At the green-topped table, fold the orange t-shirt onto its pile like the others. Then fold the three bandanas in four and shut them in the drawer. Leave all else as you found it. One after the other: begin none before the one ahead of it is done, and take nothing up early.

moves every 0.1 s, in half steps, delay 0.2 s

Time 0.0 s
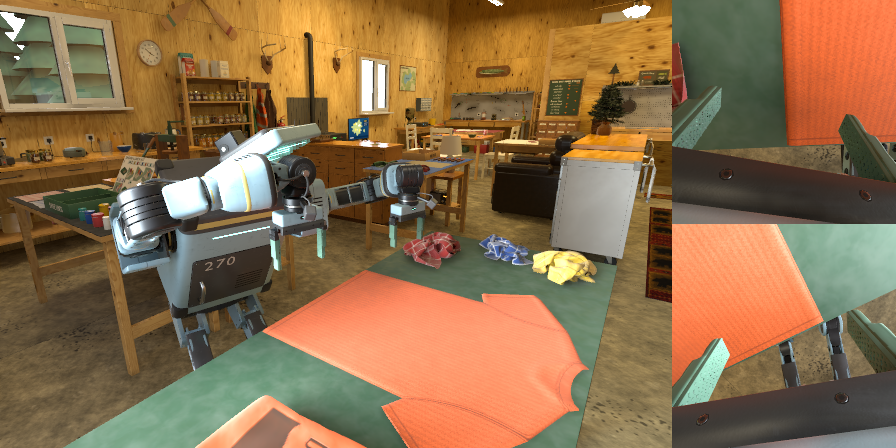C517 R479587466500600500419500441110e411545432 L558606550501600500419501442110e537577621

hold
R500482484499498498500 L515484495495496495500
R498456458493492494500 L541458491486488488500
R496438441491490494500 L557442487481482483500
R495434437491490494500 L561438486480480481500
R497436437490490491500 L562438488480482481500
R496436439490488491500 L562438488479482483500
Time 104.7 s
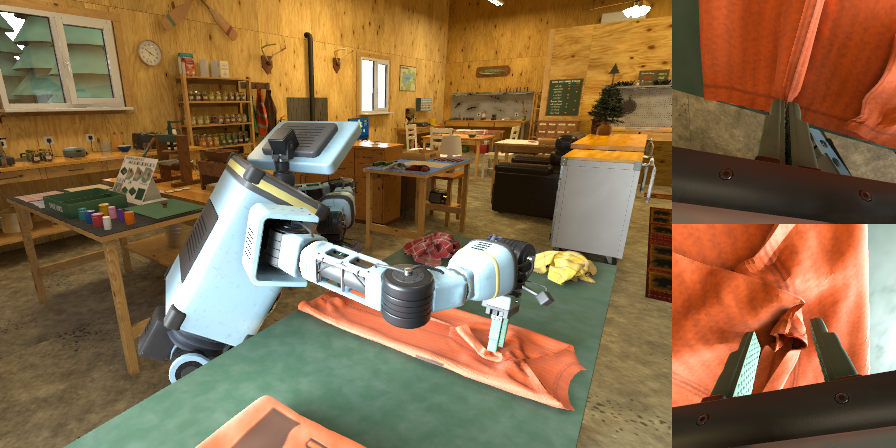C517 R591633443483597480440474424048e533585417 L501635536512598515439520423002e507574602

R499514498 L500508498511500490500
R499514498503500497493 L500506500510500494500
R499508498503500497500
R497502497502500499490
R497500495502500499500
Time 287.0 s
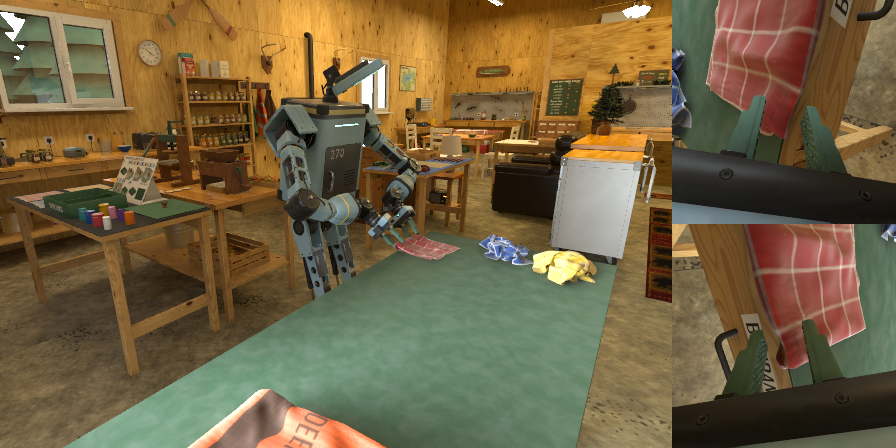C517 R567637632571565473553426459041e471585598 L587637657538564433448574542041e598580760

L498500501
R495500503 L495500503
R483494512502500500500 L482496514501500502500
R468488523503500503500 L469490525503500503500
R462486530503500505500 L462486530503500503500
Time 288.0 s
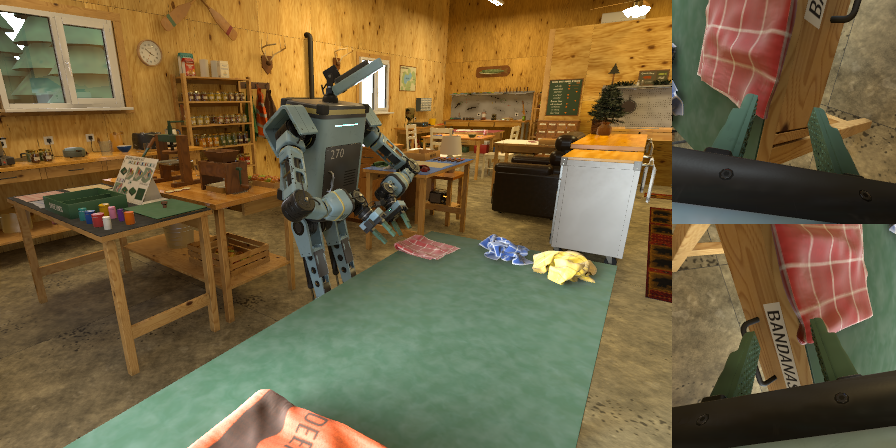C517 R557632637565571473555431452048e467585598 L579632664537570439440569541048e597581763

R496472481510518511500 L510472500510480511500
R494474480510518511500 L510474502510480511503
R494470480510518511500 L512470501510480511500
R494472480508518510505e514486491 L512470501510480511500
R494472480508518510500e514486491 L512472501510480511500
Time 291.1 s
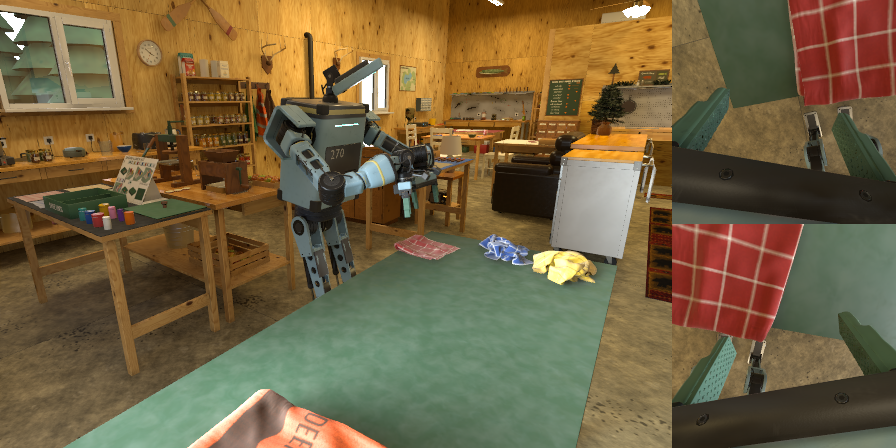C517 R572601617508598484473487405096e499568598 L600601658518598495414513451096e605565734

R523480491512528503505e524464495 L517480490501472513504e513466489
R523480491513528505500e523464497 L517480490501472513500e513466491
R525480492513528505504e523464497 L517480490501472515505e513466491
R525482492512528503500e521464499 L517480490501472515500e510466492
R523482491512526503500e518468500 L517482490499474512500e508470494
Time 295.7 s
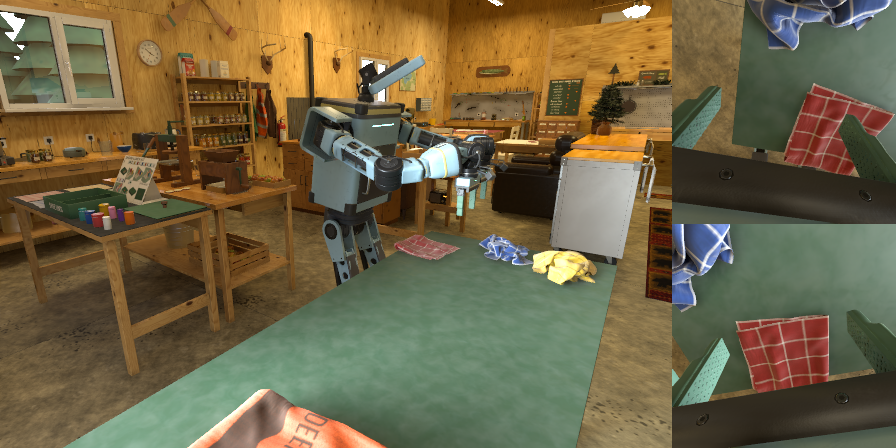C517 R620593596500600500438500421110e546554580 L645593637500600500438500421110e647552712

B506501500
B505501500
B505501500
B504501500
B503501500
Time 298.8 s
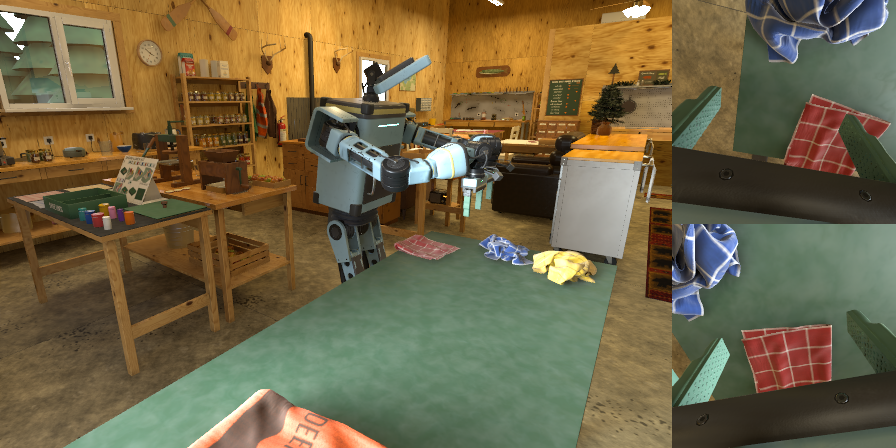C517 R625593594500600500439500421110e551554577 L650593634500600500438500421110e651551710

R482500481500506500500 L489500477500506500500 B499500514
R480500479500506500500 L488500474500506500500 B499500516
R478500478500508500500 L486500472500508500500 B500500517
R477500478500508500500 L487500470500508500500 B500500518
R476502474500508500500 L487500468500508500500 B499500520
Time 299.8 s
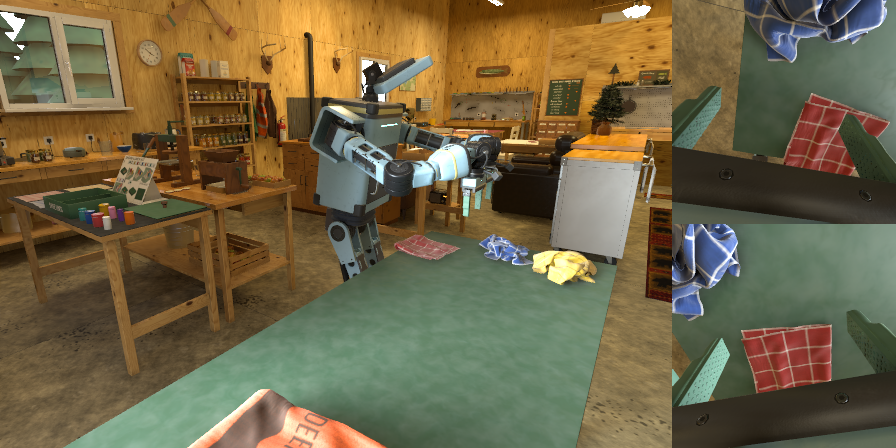C517 R624593594500600500438500421110e553556571 L650593634500600500438500421110e643550710

R468498472500508502500 L482498463500508500500 B500500523
R470500472500508500500 L482500463500508500500 B500500524
R472502471502510500500 L482502463500510500500 B499500523
R472500473500510500500 L484500463500510500500 B499500522
R472500473500508500500 L484498465500508498500 B500501522
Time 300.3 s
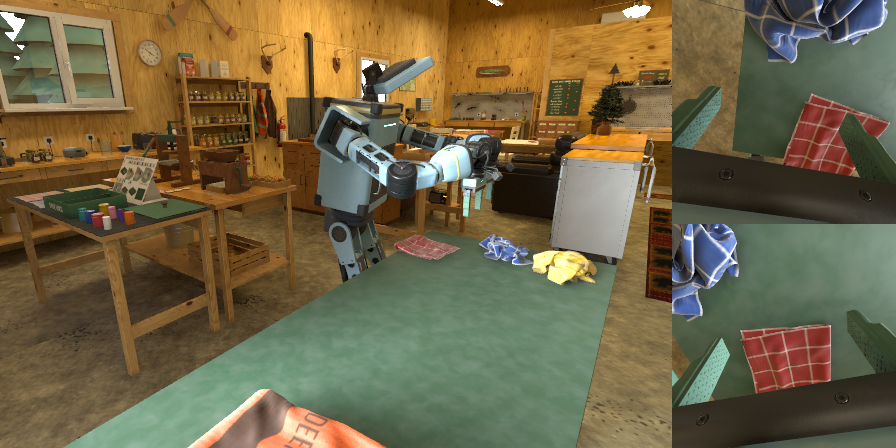C517 R625593593500600500438500421110e555557567 L650594634499600500438500421110e637548709

R473500475500508500500e470494478 L483500467500508498500 B500501521
R477500476500508500500 L487502470500508500500 B499500520
R477500478500508500500 L488500472500508500500 B499500518
R477500478500506500500 L486498472498506500500 B500500517
R480500481500506500500 L488498474498506500500 B500500515
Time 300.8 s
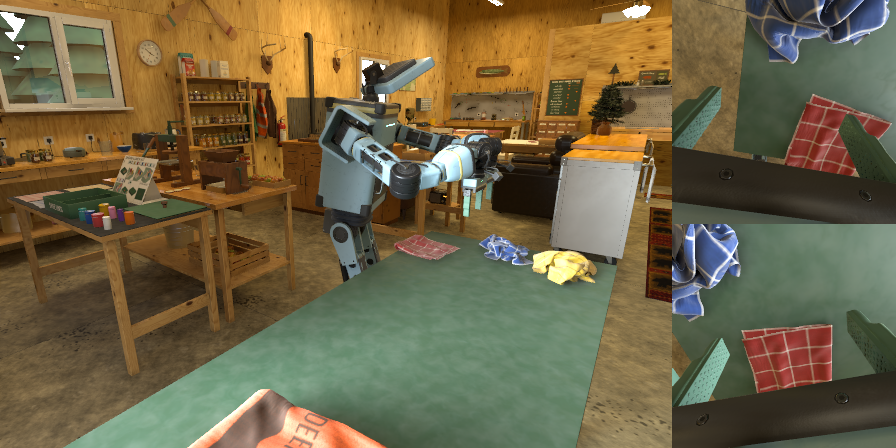C517 R625593594500600500438500421110e557557563 L650594635500600500438500421110e630546708

R485502484 L493500480500506500500 B500500513
R487500487500504500500 L494500484 B500500511
R488498489500504500500 L491500486500502500500 B500500510
R490500491500504500500 L495500488500504500500 B499500508
R494502492 L496500491 B499500505
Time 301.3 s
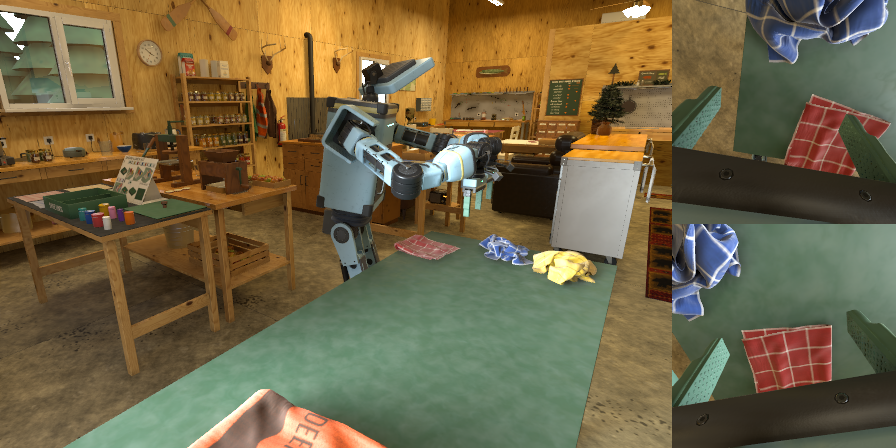C517 R625593594500600500439500421110e558557560 L650593634500600500439500421110e626545707

R497500497 L497500495 B500500503
R498500500
hold
hold
hold
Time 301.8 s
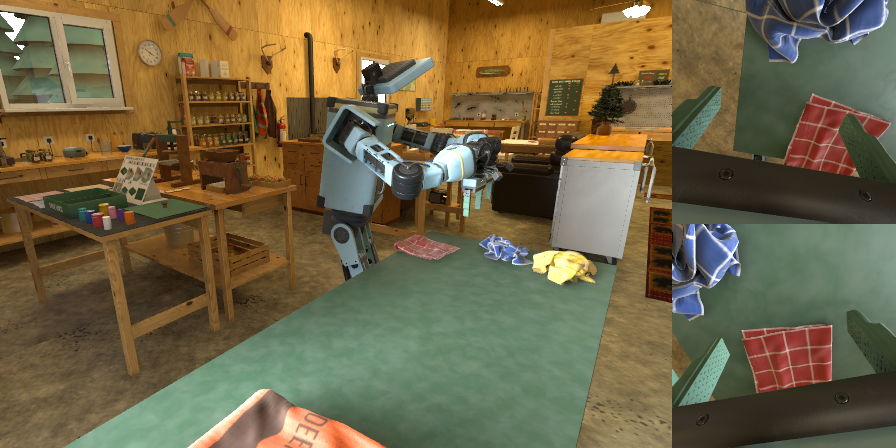C517 R625593594500600500439500421110e558557560 L650593635500600500438500421110e625545707

R500498500 L500498500
hold
R500498500e503506497 L500498500e510506502
R500498500e506510493 L500498500e518512504
Re509516490 Le521518505
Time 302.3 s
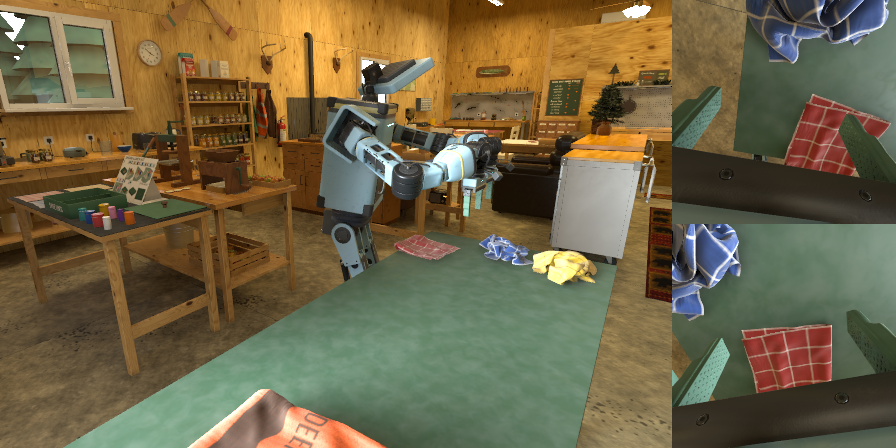C517 R625593594500600500439500421110e558557560 L650593635500600500438500421110e625545707

R502492499e511516490 L502492499e521516505
Re513520491 L500494500e524522504
Re515524489 Le526524502
R500496500e517528490 Le526528502
Re519530490 Le525530500
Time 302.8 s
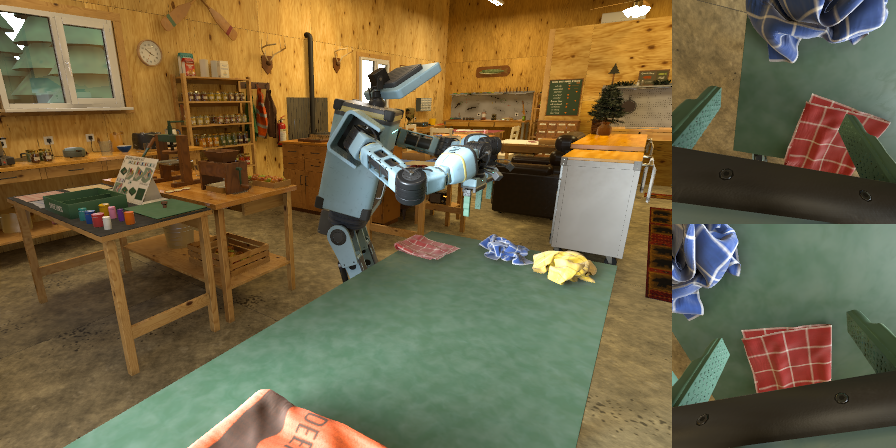C517 R625593594500600500439500421110e561561558 L650593635500600500438500421110e630549708

Re521532491 Le525530498
Re523528489 Le524530495
Re520518484 L500498500e522532495
Re519508482 Le518530492
Re514502483 Le514530491
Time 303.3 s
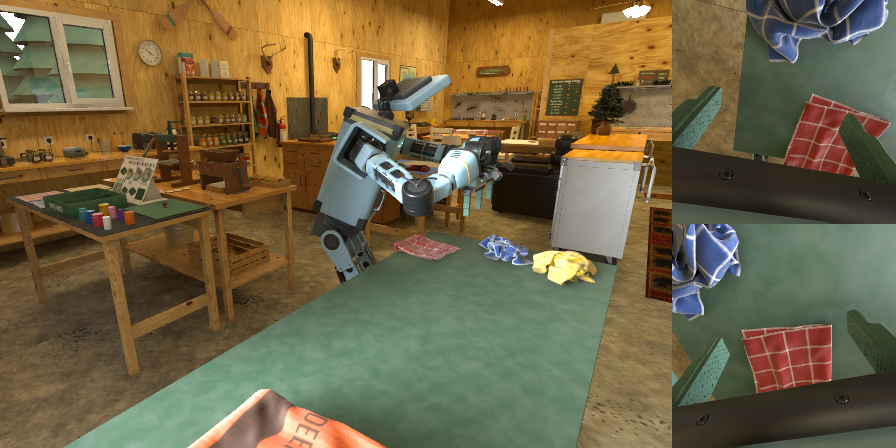C517 R625593594500600500439500421110e566569555 L650593635500600500439500421110e637558708

R500500500e512500484 Le513526491
Re512500486 L500500500e512524493
Re511502488 Le512522493
Re511502490 Le512516495
Re508502492 L500500500e513508497
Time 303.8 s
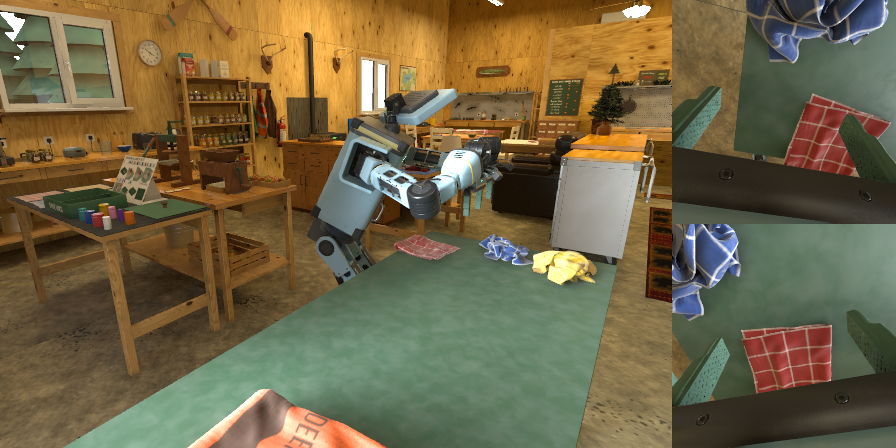C517 R625593594500600500439500421110e570570550 L650593635500600500439500421110e641566706

Re508504494 Le511504498
Re507504496 Le508502500
Re505502495 Le508502500
R500502500e507506498 L500502500e507506498
Re507508498 Le505508497
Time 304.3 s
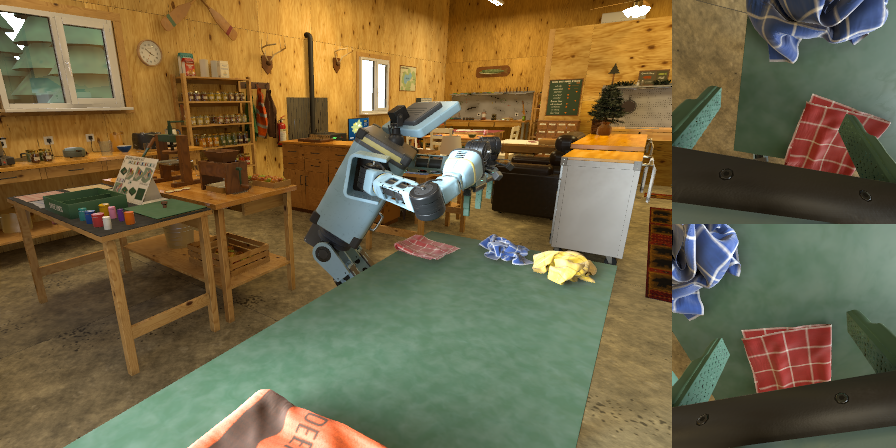C517 R625593594501600500439501421110e573571548 L650593635500600500438500421110e645569705

Re506506499 Le503506497
R500502498e504504499 L500502500e502504499
Re502502499 Le502502500
hold
Re502502500 Le500502498
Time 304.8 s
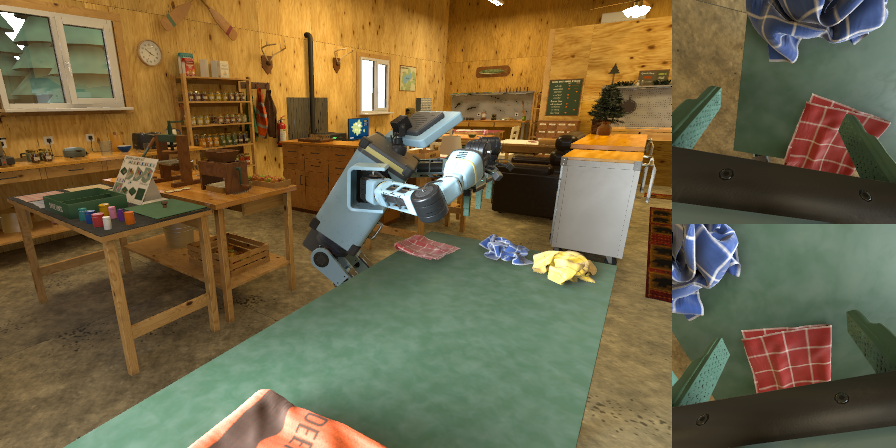C517 R625593594500600500439501421110e574573548 L650593635500600500439500421110e646570704

L500502500
hold
hold
hold
R526514496509488498490e496496499 L502516500500496500491e505496505
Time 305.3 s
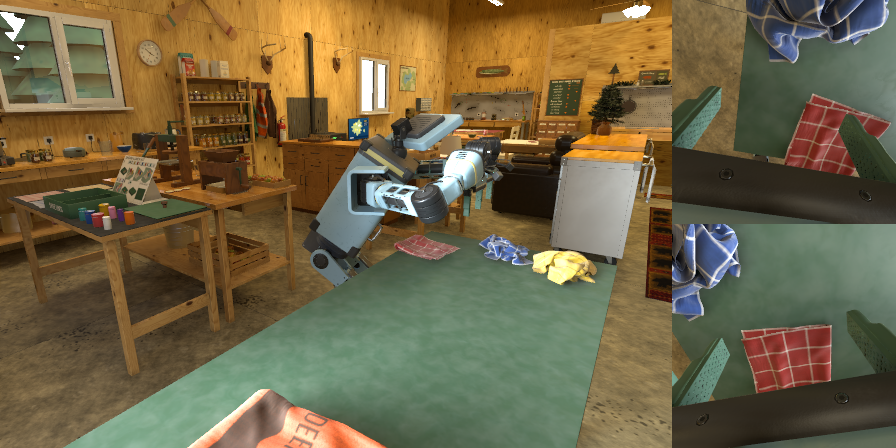C517 R625593594501600500439501421110e574573547 L650593635500600500439500421110e646570704

R549524491515478495480e493492496 L504530499500492500482e507496514
R557526487519474496500e494490499 L504536499500490500500e507496512
R559526487520474494490e502498500 L504534501500490500488e506496516
R557526487520474494500 L504534501500490500500e505496512
R556528489520474494490 L504534501500490500491e505492514
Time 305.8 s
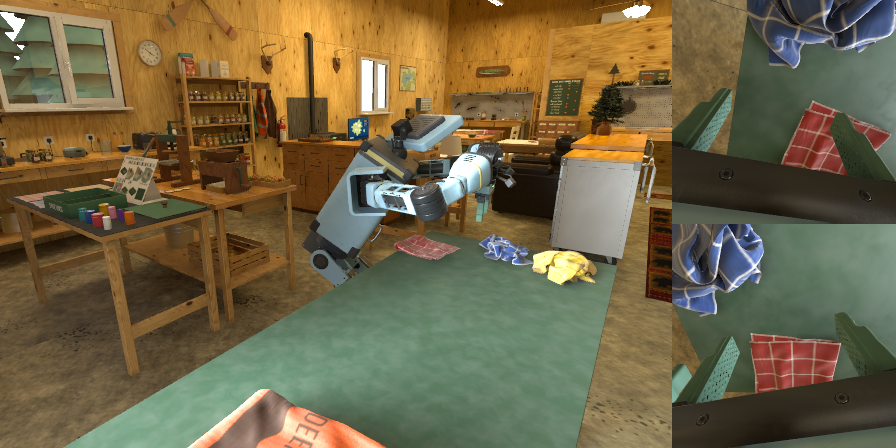C517 R635598592502599512452512413083e573572547 L651599634500600500443500418085e647570706

R556526489520474494500 L504536501500490500500e505492514
R556526489520474494490 L504536501500490500490e504494509
R556524489520474494500 L502532499500490500500
R554524488518474494490 L504532499500490500491
R554526488518474494500 L504536501500490502500
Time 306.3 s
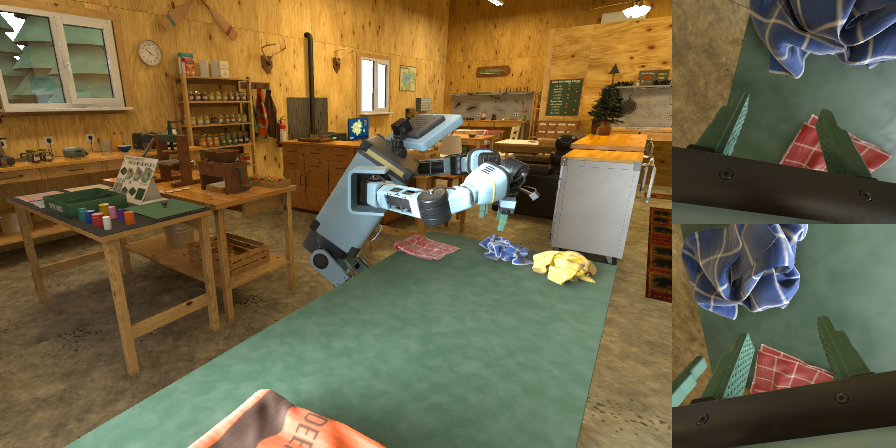C517 R652605588501594534478533408060e581577551 L652609635500600500452500412063e648568710

R554526488520474494490 L504536501500490500491
R557524487520472494500 L504534501500488500500
R555522486517474496490 L502532500500490500491
R544520490515480497500 L504526501500492500500
R535516492511484497500 L502522500500494500500
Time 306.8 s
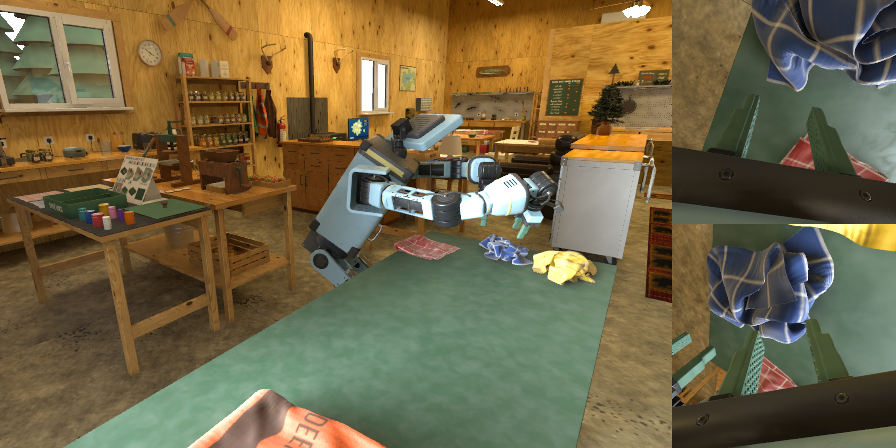C517 R665611584495587549501549413033e592580559 L653618635500600500461500408039e649573710

R531512491509486496500 L502520500500494500500
R524510495507488496500 L502514500
R511506498 L502506500500498500500
hold
hold
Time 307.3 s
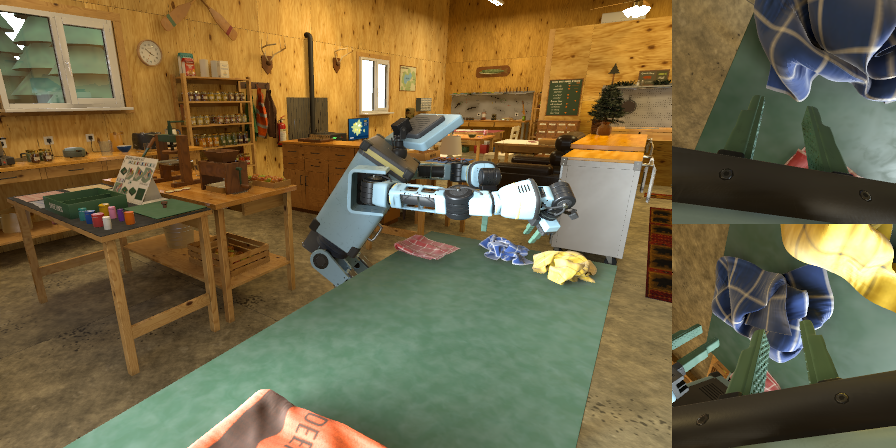C517 R674615583490582556515557419030e606579574 L653623635500600500465500406036e649576711

hold
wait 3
L500500498
hold
hold
hold
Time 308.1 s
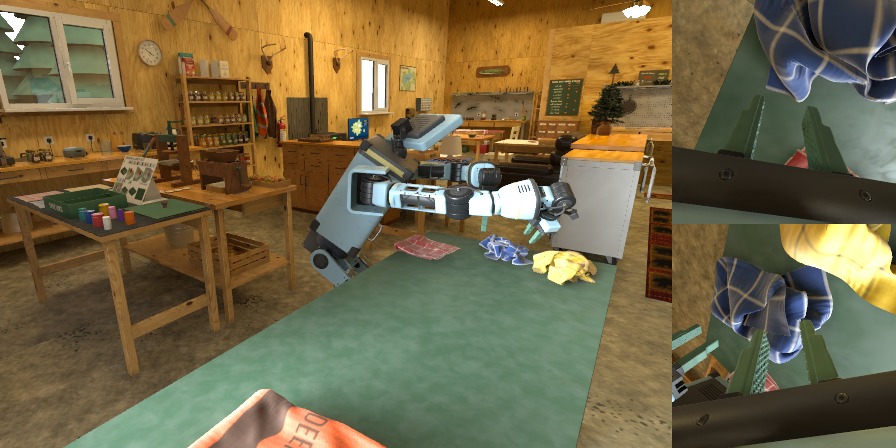C517 R674615583491582556514557419030e606578574 L653623635500600500466500406036e649576711

R497508505508500502500 L500512508500498500496
R493518513514500503497 L501524515500498500492
R490522514516500504500 L503530515
R488520514514500503500 L501530513500498500497e506510516
R488518514514500503500 L501530515
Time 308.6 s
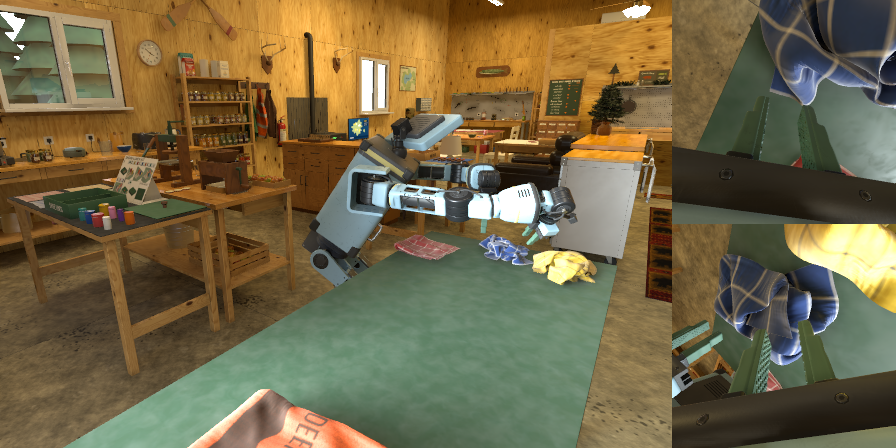C517 R672618585489577562513563424027e605582574 L654627637500600500466500406028e650579713

R490520514514500501500 L499528514500498500500
R494516515510500500500 L499524504
R494518515 L497524495
R496516516 L496522491
R496516516 L498520491
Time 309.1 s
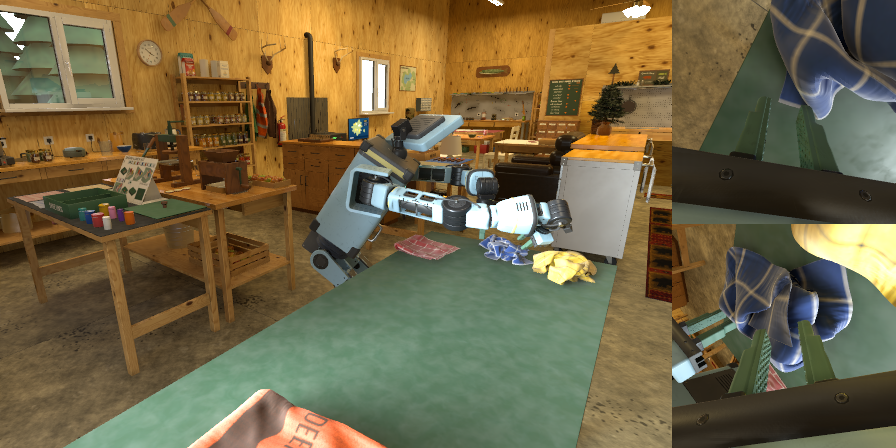C517 R670622588488571569512570430027e603587571 L653634639500600500468500405025e651582716

R498514516 L498520489
R499514514 L497518489
R498510508e497500495 L498512493
hold
hold
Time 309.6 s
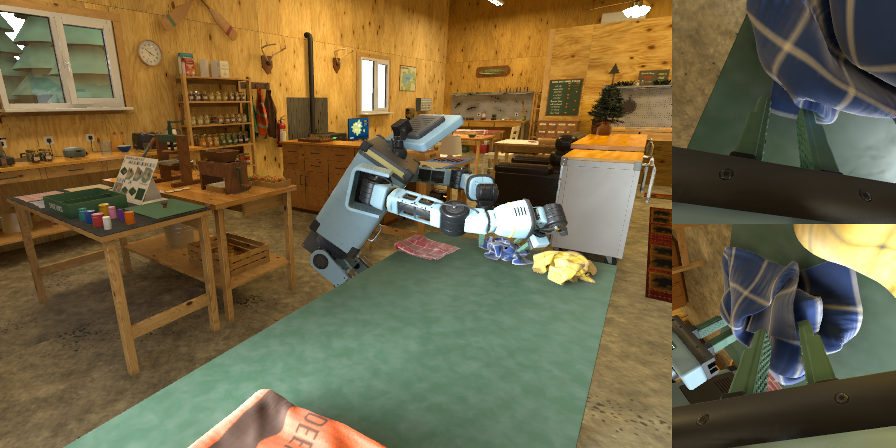C517 R670627592488571569512570430027e601591570 L653639636500600500468500405025e650585713

hold
hold
R500502500500500500495
R502502499500500500490
R503504497
R503504497500500500496
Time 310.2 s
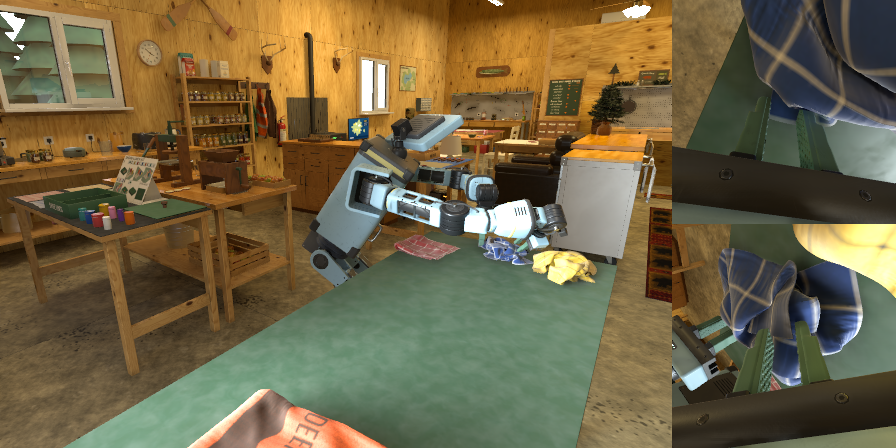C517 R670627592488571569512570430017e601591569 L653639636500600500468500405025e650585713

R503504497
R503502497500500500496
R503502497
R503504497500500500497
R503504497
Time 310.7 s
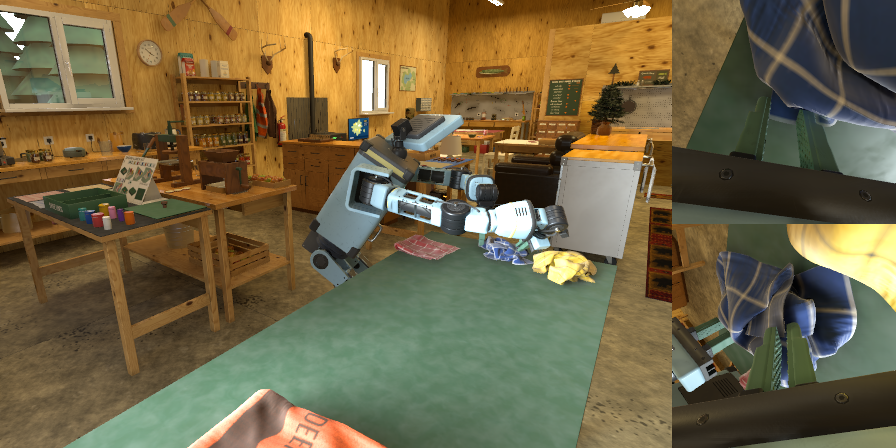C517 R671628591488571569512570430008e602590571 L653639636500600500468500405025e650585713

R505502497
R504502499
R502502499
hold
hold
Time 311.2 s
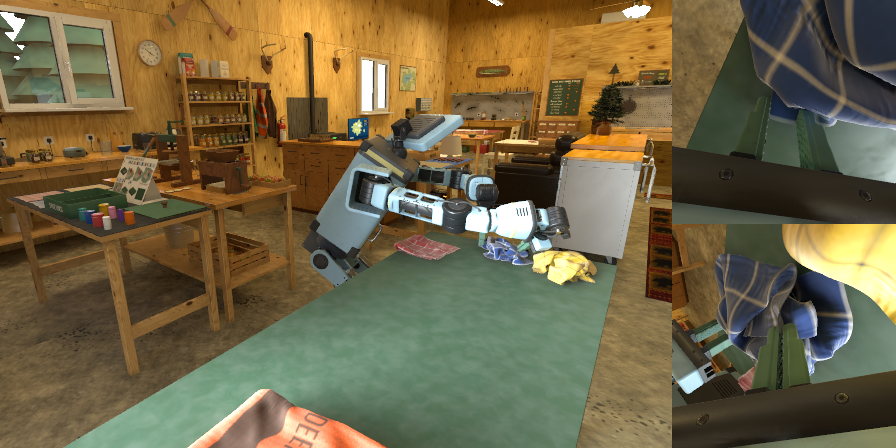C517 R671628591488571569512571430002e604590573 L653639636500600500468500405025e650585713

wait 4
L500504500
L500506500
L500506500
L500506500
L498506500
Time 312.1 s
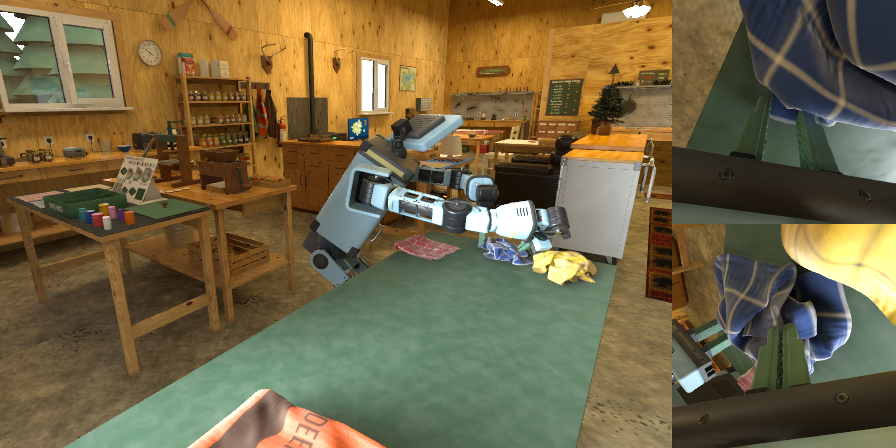C517 R671628590488571569512570430002e604590573 L653640636500600500468500405025e650585713

hold
L500508500
L498506500500500500494
L499506498
L499506498500500500497
L499506498
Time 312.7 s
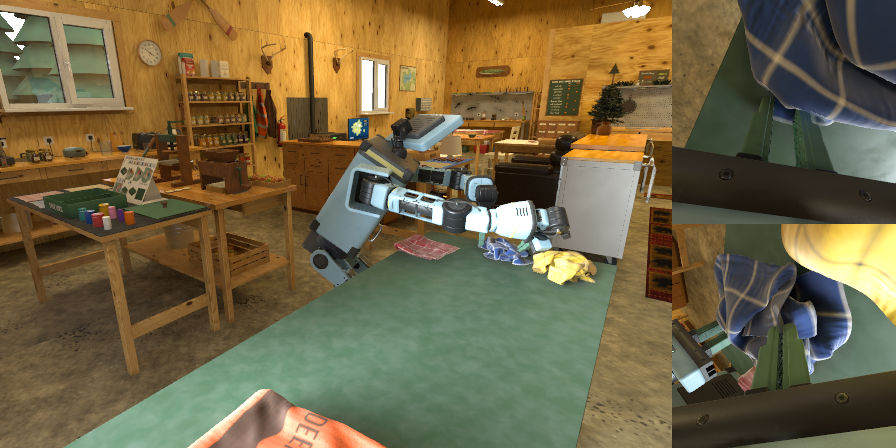C517 R671628590488571569512570430002e604590573 L653640636501600500468500405019e650586713

L499506496501500502495
L497506495
L497506495500500500497
L497506495
L497506495500500500497
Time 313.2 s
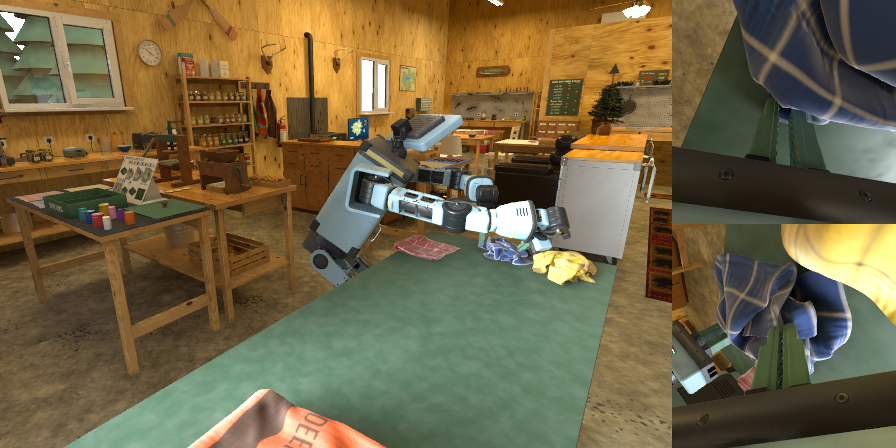C517 R671628590488571569512570430002e604590573 L652640635500600500468500405008e649586712

L497506495
L497506495
L497506495
L497506495
hold
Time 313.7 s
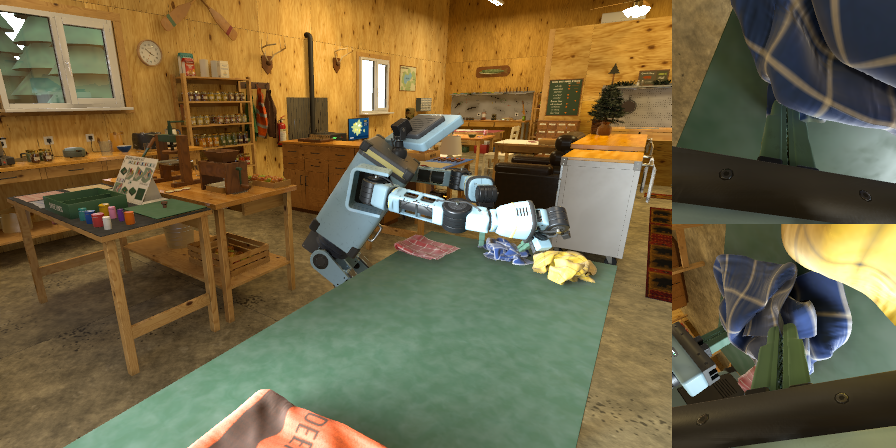C517 R671628590488571569512570430002e604590573 L652640634501600500468500405000e649586711

hold
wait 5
R496488499 L505506514501510502500
R492474500 L509506529501518502500
R489468502 L512506536500518500500
R491468504 L514506536500518500500
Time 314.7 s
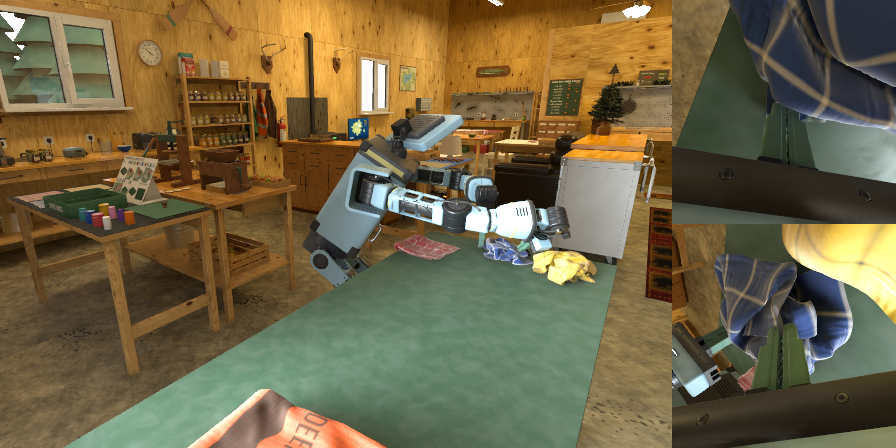C517 R671627590488571569512570430002e602589571 L653640635500600500463500407000e650586713

R491468502 L514506536501520502500
R492468500 L512506536501520502500
R492468500 L512506536502520500500
R491468502 L514506536502520500500
R489470503 L513506538502520500500
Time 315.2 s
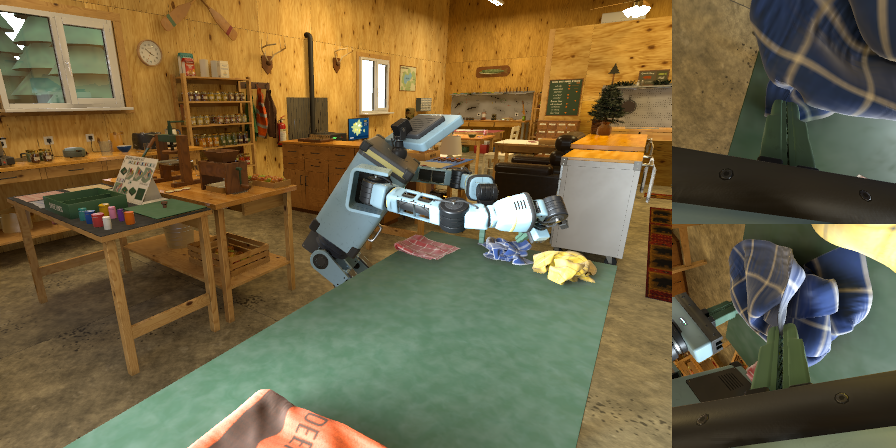C517 R668618591488571569512570430002e599587567 L656640644500600500447500415000e653586722

R491472502 L512506536502518500500
R496482501 L507506522502512500500
hold
R500500500
hold
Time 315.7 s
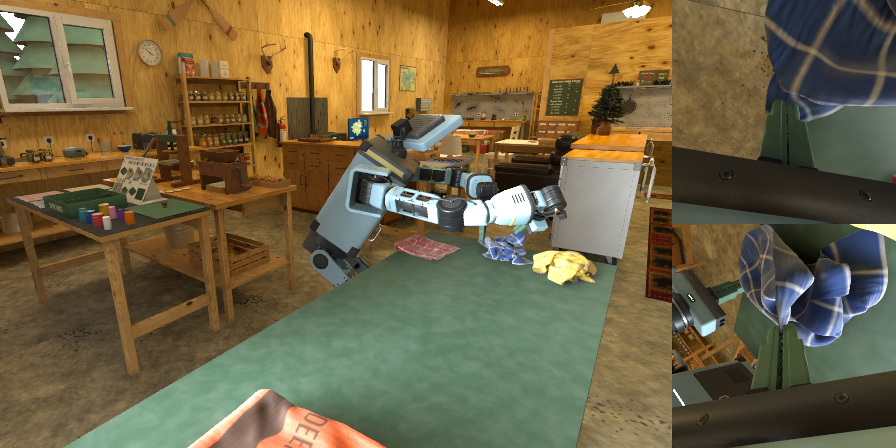C517 R666611591488571569512570430002e598586565 L659640652500600500436500424000e654586728

hold
hold
L501500502500494502507
L505496505500490502518e502490509
L508496508497494503500
L508498508495498505514
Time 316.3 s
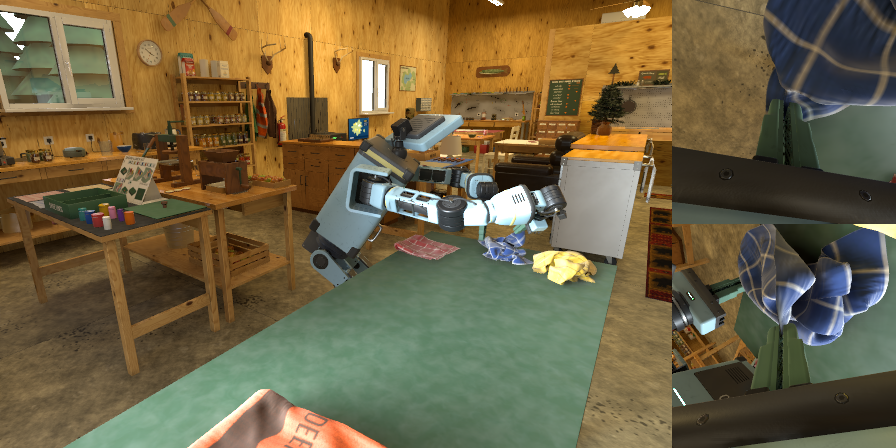C517 R666611591488571569512570430002e598586565 L659640652499600500437500422011e654586728

L510502509492500506500
L510502509490500506500
L505504503485500511500
L502506500480500516500
L500506498477500519500
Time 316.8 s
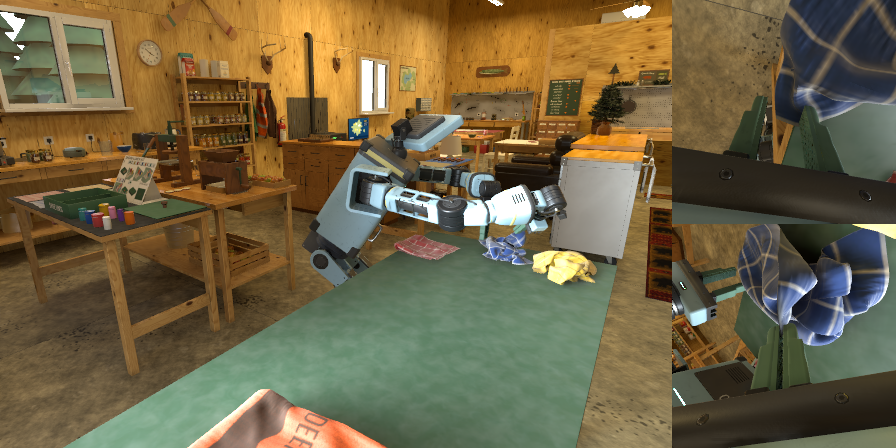C517 R666611591488571569512570430002e598586565 L661640654493599491439489422032e655588735

L499506498474500521500
L499504498475500519500
L499504498475500519500
L499504498475500519500
L500504500475500519500
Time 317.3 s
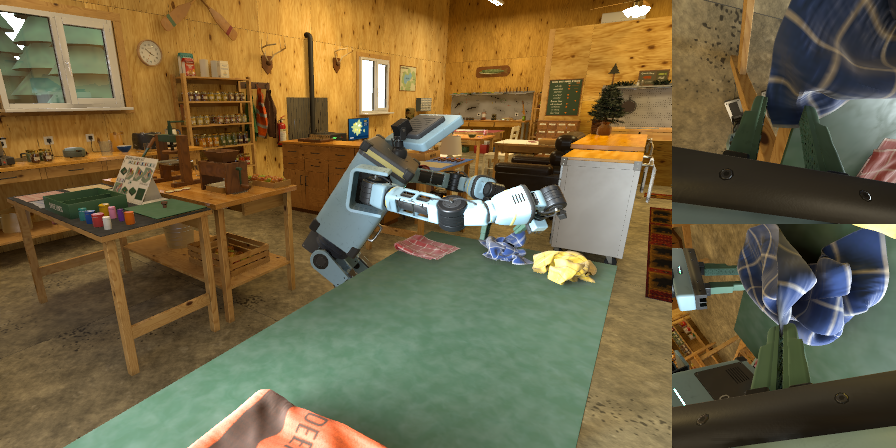C517 R666611591488571569512570430002e598586565 L661641654477593471443463427032e655595743

L498502500475500519500
L498502500474500521500
L500502498474500521500
L500504498477500517500
L500502500487500511500
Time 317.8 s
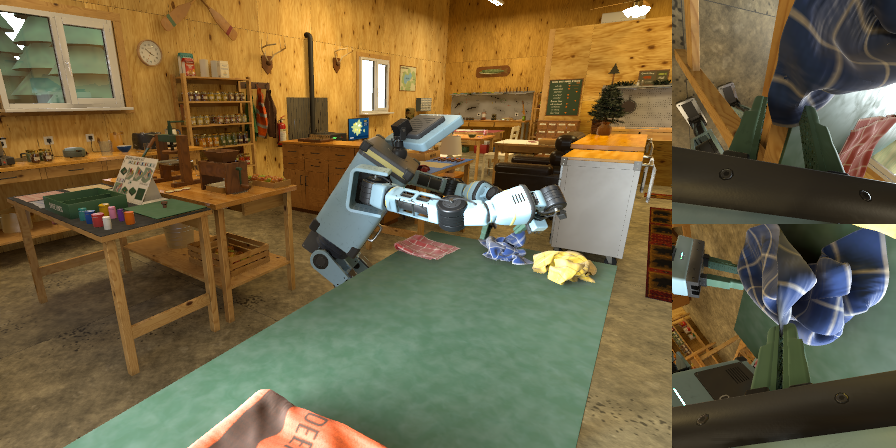C517 R666611591488571569512570430002e598586565 L661642654459576449454435440032e651606751

Le499500504
hold
hold
hold
hold
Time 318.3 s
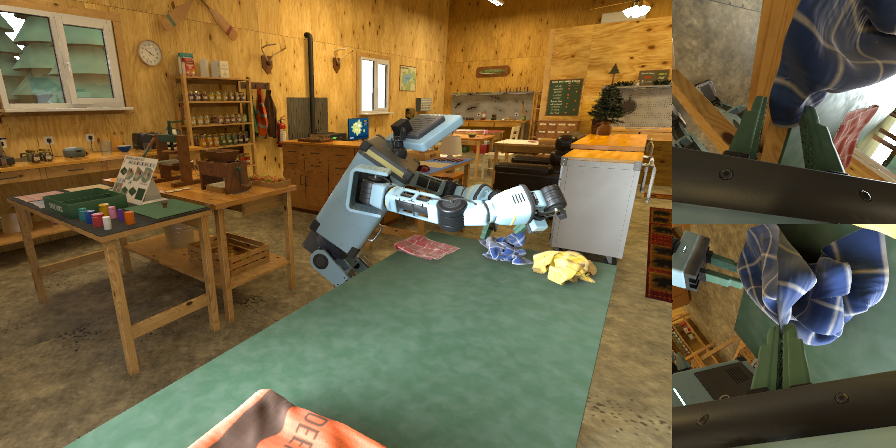C517 R666611591488571569512570430002e598586565 L661642654456571445457429444032e650608752

hold
L498502501488498505508
L496504501478498513500
L496504501475500519500
L495502497473500520500
L493502494473500520500
L495502495477500519492
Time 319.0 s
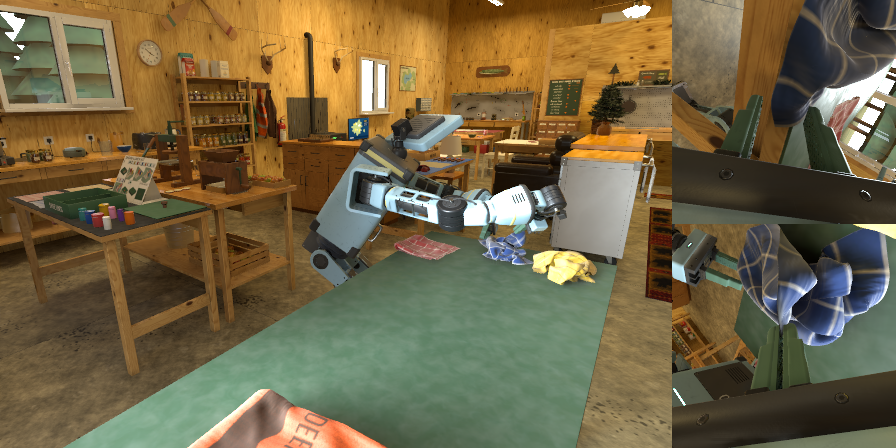C517 R666611592488571569512570430002e598586565 L660643653448553433467415458040e646616754

L499498496487500511500
L500496498495500503487
L500494500
L500494502500500500490
L500492500500500500490
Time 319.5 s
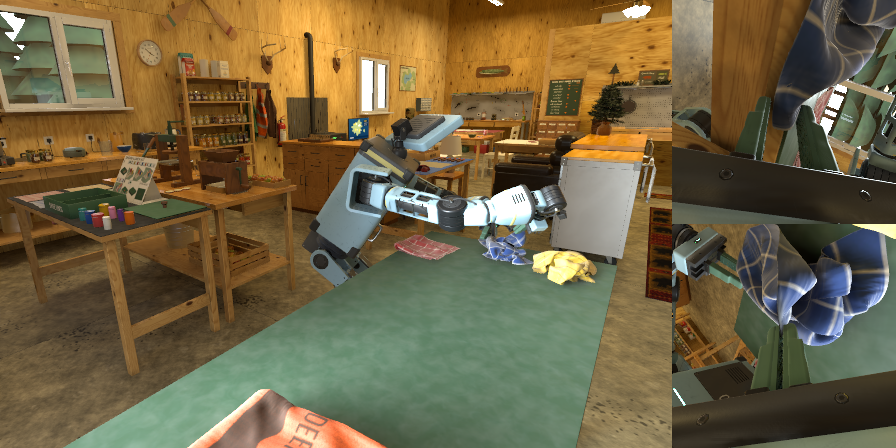C517 R666611591488571569512570430002e598586565 L659643653444541428475409468026e644621754

L500492500500500500496
L500492500
L501494502500500500496
L501494502
L500494500500500500495
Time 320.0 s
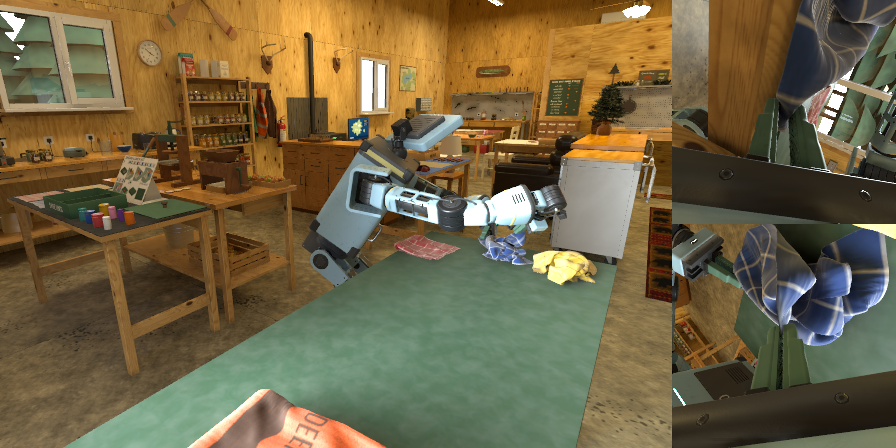C517 R666611591488571569512570430002e598586565 L659641653444541428475409468006e644620754

L500494500
L500496500
hold
hold
L500500500
